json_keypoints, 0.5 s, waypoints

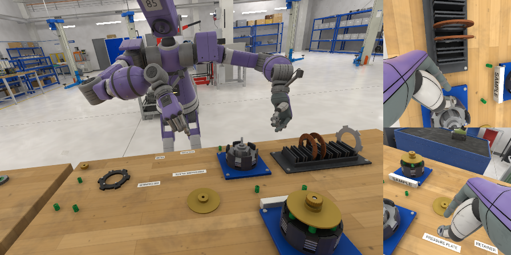R 533 46 167, 0 37 -93, 100 0 0, 9, tips 15 29 124, 15 64 126, 6 44 74, -10 40 66. L 508 369 133, 62 -68 -40, 1 -50 86, 4, tips 15 -33 124, 16 -61 125, 7 -43 74, -10 -40 66. Base. Camera 1115 47 440, -91 2 -41, 7 99 -9
{"right": {"points": [532.8, 1.4, 278.4, 518.1, 46.4, 167.1, 547.5, 46.4, 167.1], "thumb": [15.2, 29.3, 124.4], "index": [15.4, 63.6, 125.6], "middle": [6.3, 43.8, 74.3], "ring": [-10.0, 40.2, 66.0]}, "left": {"points": [434.3, 450.6, 180.8, 508.4, 363.2, 143.3, 508.3, 375.5, 122.1], "thumb": [15.5, -32.7, 124.3], "index": [15.8, -61.0, 125.4], "middle": [6.6, -43.4, 73.7], "ring": [-9.8, -40.0, 65.8]}, "base": [0.0, 0.0, 0.000]}

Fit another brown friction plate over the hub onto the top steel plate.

{"right": {"points": [532.9, 1.2, 278.6, 518.3, 46.3, 167.4, 547.5, 46.2, 167.4], "thumb": [15.3, 29.4, 124.2], "index": [15.2, 64.1, 125.7], "middle": [6.2, 43.9, 74.7], "ring": [-10.3, 40.2, 66.6]}, "left": {"points": [491.6, 474.9, 252.1, 532.0, 411.7, 157.6, 529.2, 432.8, 145.5], "thumb": [15.4, -32.5, 123.9], "index": [15.8, -60.9, 125.4], "middle": [6.6, -43.4, 73.9], "ring": [-9.8, -40.8, 65.1]}, "base": [0.0, 0.1, 0.000]}
